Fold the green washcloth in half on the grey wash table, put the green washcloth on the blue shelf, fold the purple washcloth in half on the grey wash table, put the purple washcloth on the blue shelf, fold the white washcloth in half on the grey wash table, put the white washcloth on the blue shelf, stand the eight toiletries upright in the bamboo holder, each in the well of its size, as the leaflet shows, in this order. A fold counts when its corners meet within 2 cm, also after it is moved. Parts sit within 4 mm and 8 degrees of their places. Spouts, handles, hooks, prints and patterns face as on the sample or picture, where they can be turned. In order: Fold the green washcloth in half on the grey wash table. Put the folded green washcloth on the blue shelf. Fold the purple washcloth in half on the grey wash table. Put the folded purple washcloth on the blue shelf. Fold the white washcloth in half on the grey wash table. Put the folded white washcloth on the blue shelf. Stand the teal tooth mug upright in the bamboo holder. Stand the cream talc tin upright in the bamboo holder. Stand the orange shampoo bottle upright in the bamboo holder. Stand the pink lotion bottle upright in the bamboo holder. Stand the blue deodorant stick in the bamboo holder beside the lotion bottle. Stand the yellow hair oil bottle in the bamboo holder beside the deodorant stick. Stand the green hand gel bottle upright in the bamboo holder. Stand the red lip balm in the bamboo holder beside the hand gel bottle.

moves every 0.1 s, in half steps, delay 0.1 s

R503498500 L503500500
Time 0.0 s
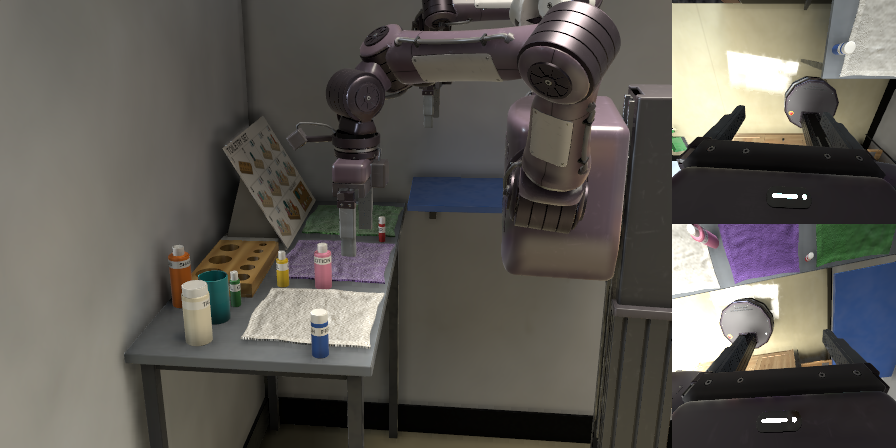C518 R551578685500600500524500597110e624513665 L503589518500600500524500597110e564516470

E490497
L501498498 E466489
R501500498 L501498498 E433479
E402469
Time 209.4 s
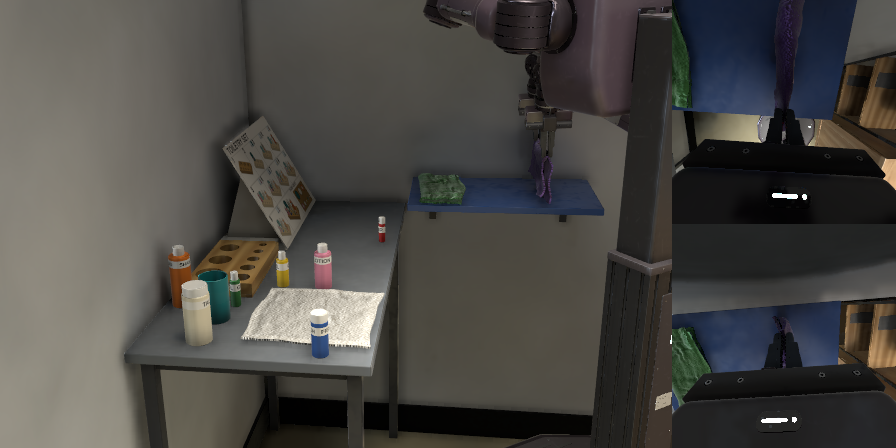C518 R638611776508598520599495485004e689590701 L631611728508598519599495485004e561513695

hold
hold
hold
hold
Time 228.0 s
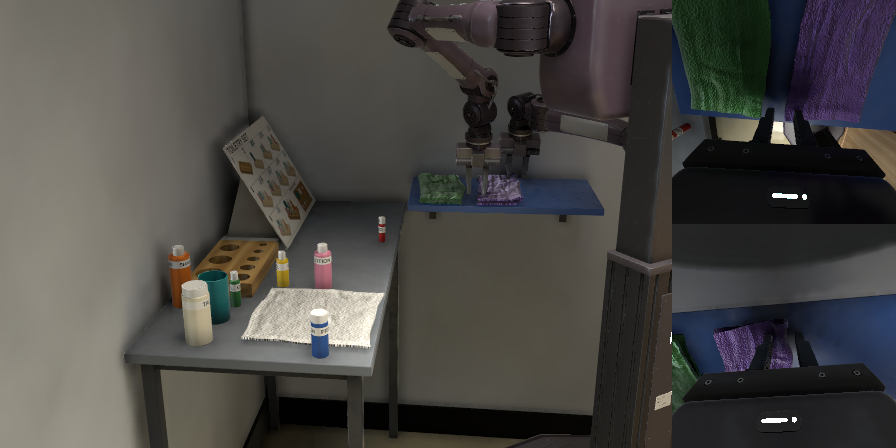C518 R623638777501598521599502485031e682592697 L588634730501599510599500485027e541522684

R481466493500500498500 L531474495504500499500
R479466493 L532476493504500501503
R483472495 L527480494
R486480496 L519486495502500498500
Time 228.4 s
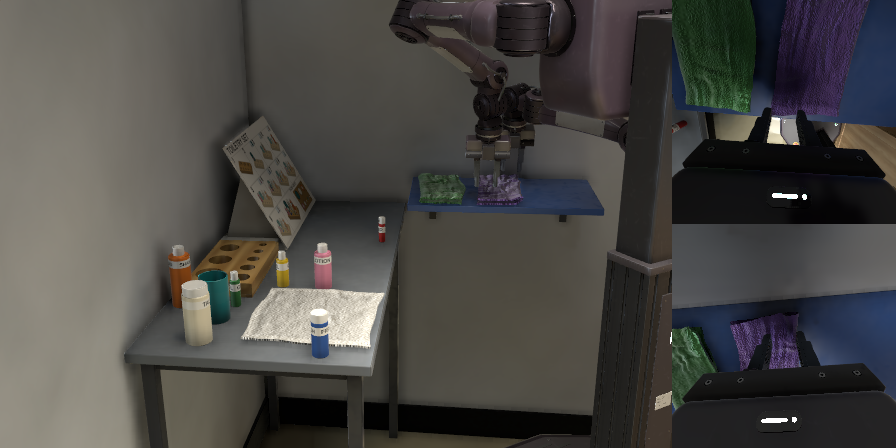C518 R619631776502598521599501486034e680591701 L595629729501599513599500485035e542519685

R492488497
L502498498
R500498498500500498500
hold
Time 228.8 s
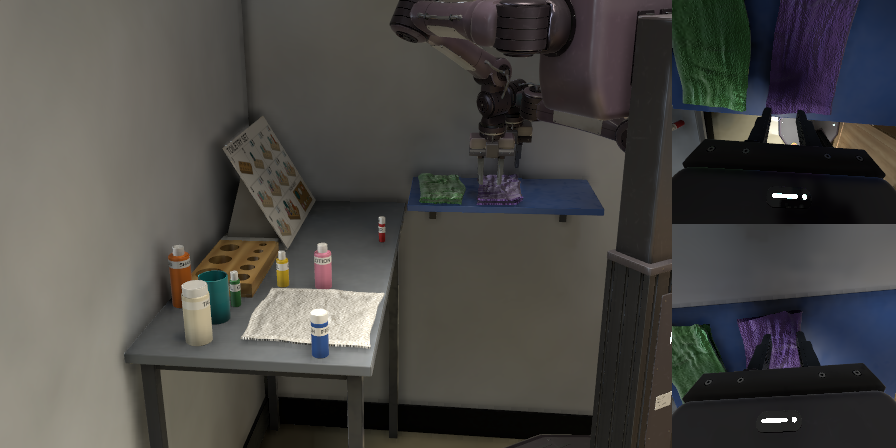C518 R618629776503598521599500486034e680591702 L596628729502599514599500485035e542519685

hold
hold
L501498496
R499498494498502502500 L499496496500502502500
R496494489498506502500 L493494495500504502500
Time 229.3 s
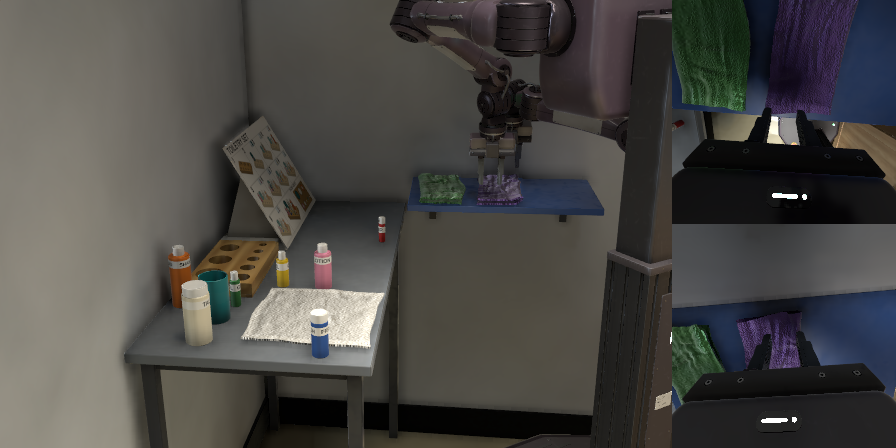C518 R618629776503598521599500485034e680591702 L596628729502599513599500485035e542519685

R489490482496512501503 L487492492498510502500
R484484475493518503500 L480488489496518501500
R477480468491522505500 L472484487493524503503e493474493
R473478463489526504500 L468482485491526503500
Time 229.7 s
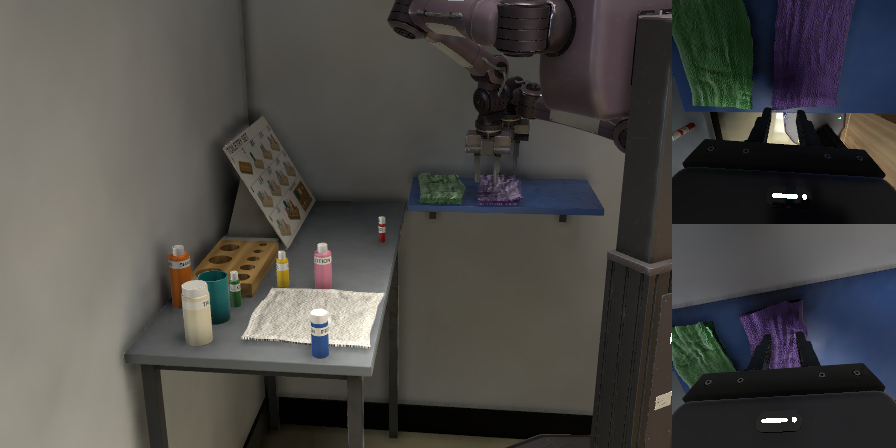C518 R615627772503599516597501475034e678590702 L592626728502599511597501475035e540517684

R474478461487528504500 L468480483491528503500
R474478461487528504500 L466480483491530503500
R475476464487528504500 L466480484491528503500
R477478466489526504500 L472482487493524503500
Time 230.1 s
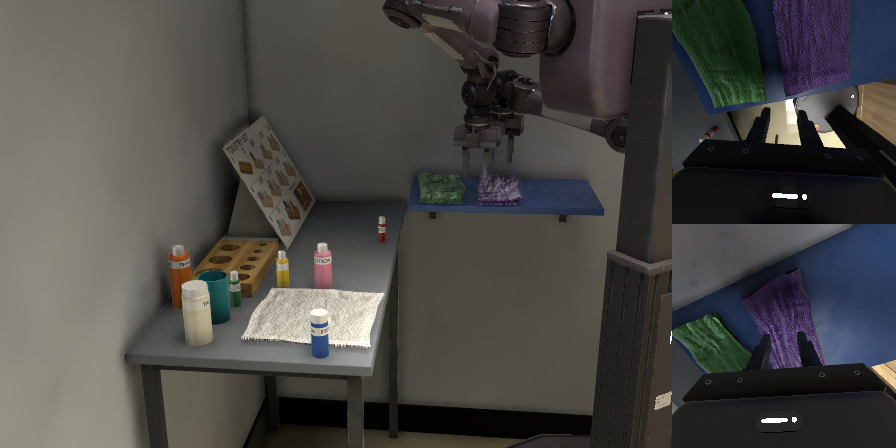C518 R609622764502600506589501455037e673589702 L585622724502600504589500454038e538511681

R482484473491520505503 L478486488495518503500
R487488480493514503500 L483490489495514503500
R494492489 L493492493498508502500
R499496496500502500500 L498496498
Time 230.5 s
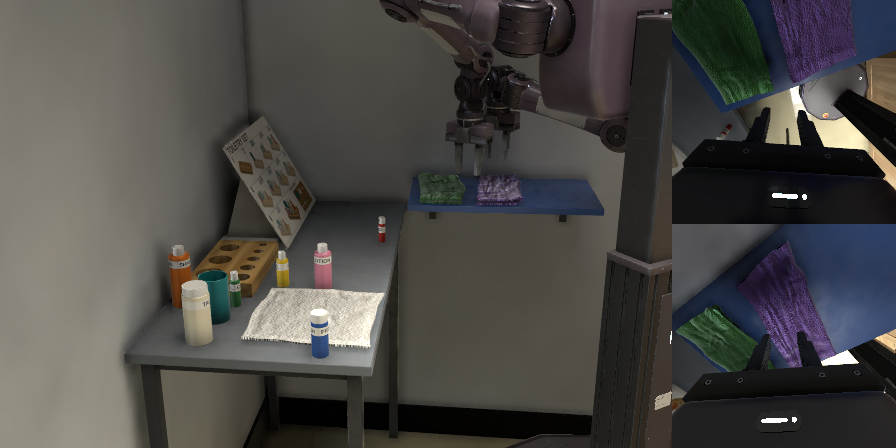C518 R605619759500600500582500443037e670589702 L580619722500600500582500443038e537508679

hold
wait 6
R504500499
hold
hold
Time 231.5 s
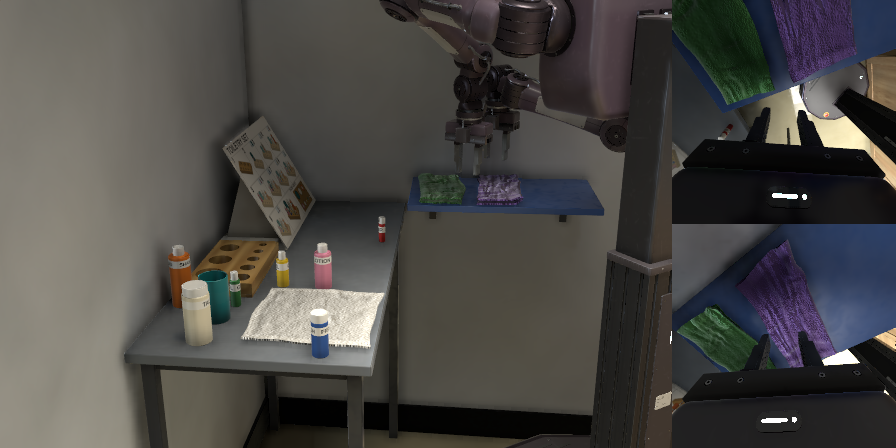C518 R605619759500600500582500443040e670589702 L580619722500600500582500443038e536507679

hold
B499502501
B498507504
B495514508
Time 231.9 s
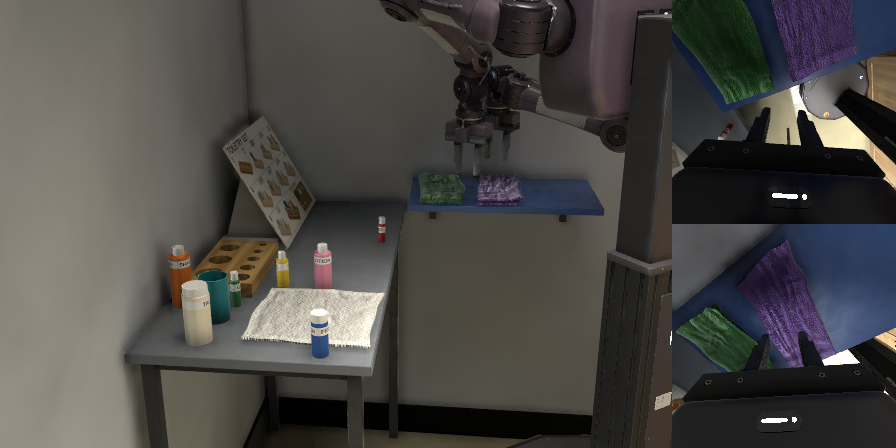C518 R604620758500600500582500443040e669589701 L579619722500600500582500443038e535507678

B492522512
B490530517
B488537521
B485542524
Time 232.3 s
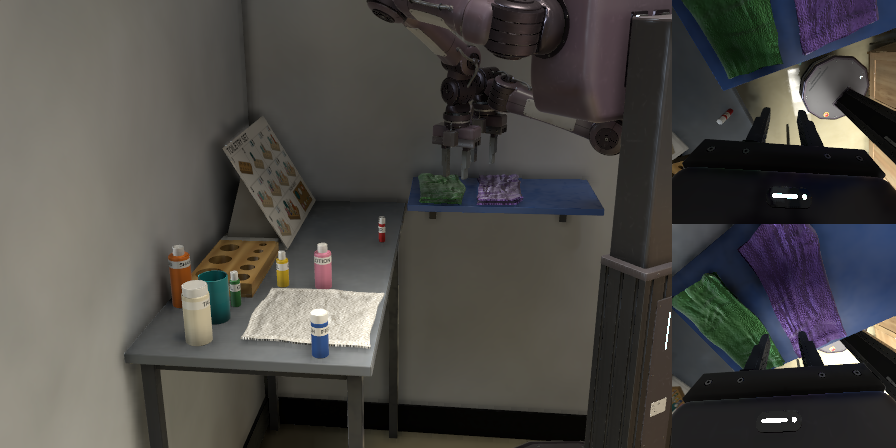C518 R589619746500600500585500447040e657589693 L565619709500600500585500447038e524507663

B482547527
B481552530
B480556532
B479558533
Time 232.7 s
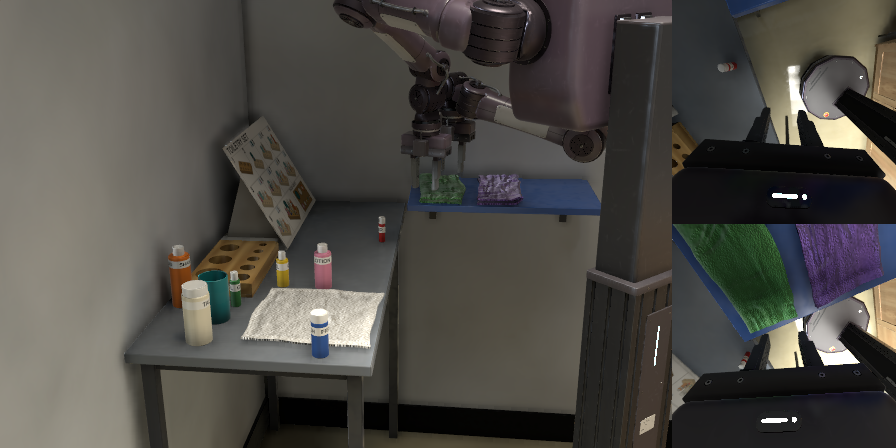C518 R567619727500600500589500454040e641589681 L546619687500600500589500454038e511507642

B477561535
B477562536
B477563536
B477562536
